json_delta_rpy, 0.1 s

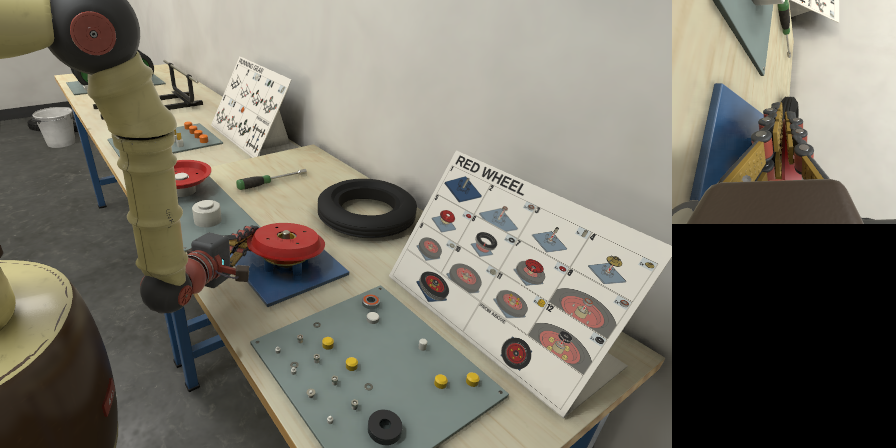R 457 311 56, 53 83 -17, 7 16 99, 3. Base. Camera 461 -579 612, 18 84 -52, 98 -19 3

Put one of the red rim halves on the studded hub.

{"arm": {"position": {"x": -0.4, "y": -1.0, "z": -0.7}, "rotation": {"roll": 0.7, "pitch": -0.4, "yaw": 0.0}, "grip": 0.00}}
